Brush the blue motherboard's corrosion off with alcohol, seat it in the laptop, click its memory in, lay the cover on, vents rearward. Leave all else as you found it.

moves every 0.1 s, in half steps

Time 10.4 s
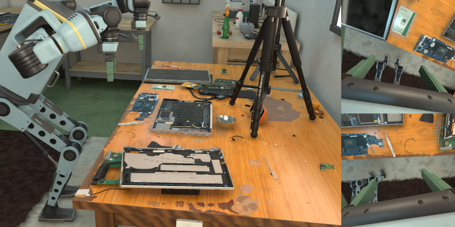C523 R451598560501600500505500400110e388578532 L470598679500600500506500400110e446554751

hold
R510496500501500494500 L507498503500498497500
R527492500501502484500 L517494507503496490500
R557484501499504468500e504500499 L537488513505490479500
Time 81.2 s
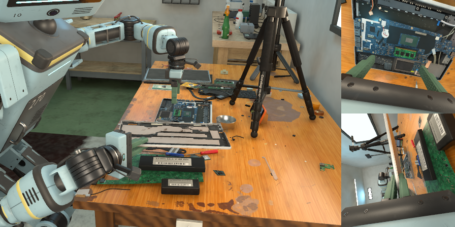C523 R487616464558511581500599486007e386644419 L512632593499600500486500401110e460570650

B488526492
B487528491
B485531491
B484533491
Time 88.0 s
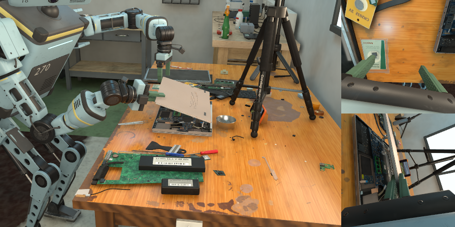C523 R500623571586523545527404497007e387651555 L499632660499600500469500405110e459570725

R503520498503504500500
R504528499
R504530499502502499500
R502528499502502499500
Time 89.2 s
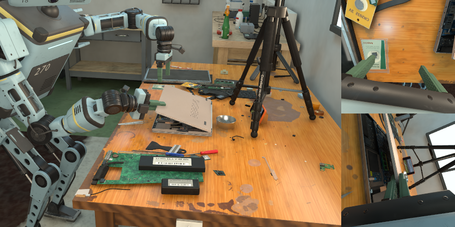C523 R501632570587523543527404495007e384653556 L499632660499600500469500405110e459570725

R500502500501500502525
hold
hold
hold
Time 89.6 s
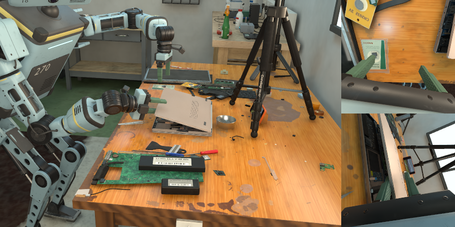C523 R501633570587523543528404495032e384653556 L499632660499600500469500405110e459570725

hold
R500504500501500509500
R500510500503500518500
R500514500503500528500
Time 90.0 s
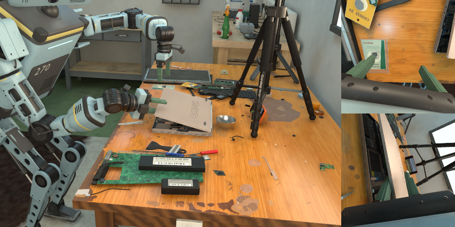C523 R501634570586528543534406494032e385652556 L499632660499600500469500405110e459570725

R500520500505500534500
R500520500504500536500
R497520500505500534500
R497514500503500525500e524484502
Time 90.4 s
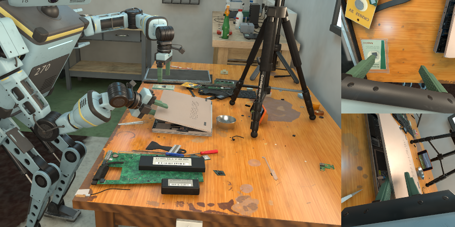C523 R501638570576547545556418491032e391649555 L499632660499600500469500405110e459570725

R488510501502500516500
R440504509500500507500
R392498514500500503500
R385478512500502500500
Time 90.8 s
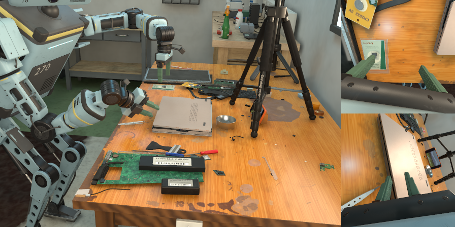C523 R488639572572552545562423490032e384653557 L499632660499600500469500405110e459570725

R408456503500504500538
R440438479500512500500
R464428457501520502500
R482438454500520500500
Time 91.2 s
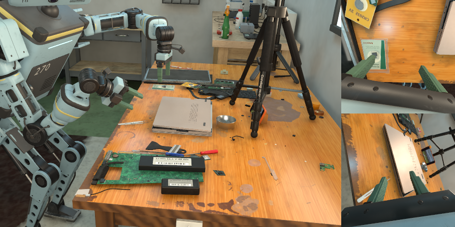C523 R473627568576552538561423484063e380655557 L499632660499600500469500405110e459570725

R492458461500516500500e520490480
R499480478500510500500e511494482
R501494492
hold
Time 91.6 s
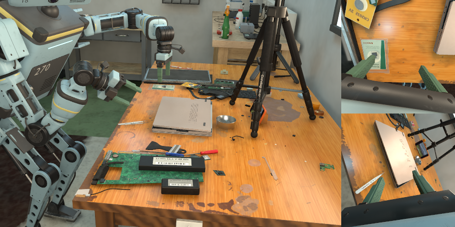C523 R472621563579552532560423479070e382653554 L499632660499600500469500405110e459570725

hold
hold
hold
hold
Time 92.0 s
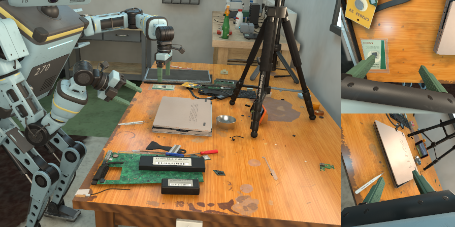C523 R472621563579552532560423479070e382653554 L499632660499600500469500405110e459570725

R500502500
hold
hold
hold
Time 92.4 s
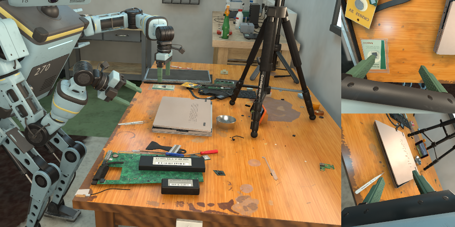C523 R472621563579552532560423479070e382653554 L499632660499600500469500405110e459570725

hold
hold
hold
hold
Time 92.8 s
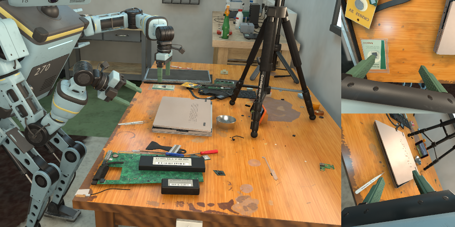C523 R472621563579552532560423479070e382653554 L499632660499600500469500405110e459570725

hold
hold
hold
hold
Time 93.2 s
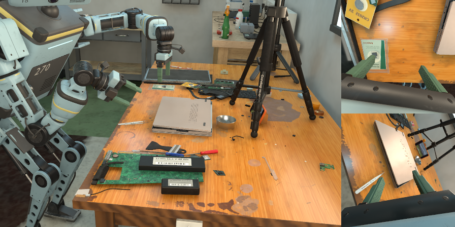C523 R472621563579552532560423479070e382653554 L499632660499600500469500405110e459570725

hold
hold
hold
hold
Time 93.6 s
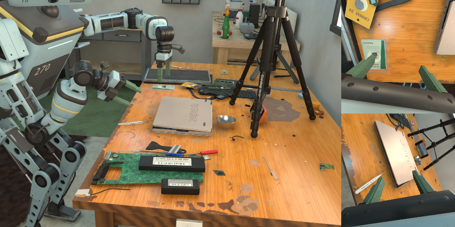C523 R472621563579552532560423479070e382653554 L499632660499600500469500405110e459570725

done
